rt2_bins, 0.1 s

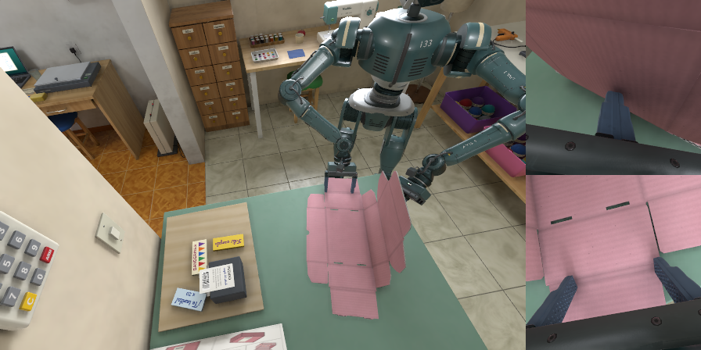R 475 -107 818, 46 11 -88, 23 -97 0, 100. L 597 75 930, 70 -47 -54, -70 -58 -41, 0. Base. Camera 1156 -134 1727, -57 -27 -78, -34 94 -8

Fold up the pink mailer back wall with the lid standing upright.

0 128 128 128 128 128 128 23 131 118 118 129 129 126 255 128 128 128
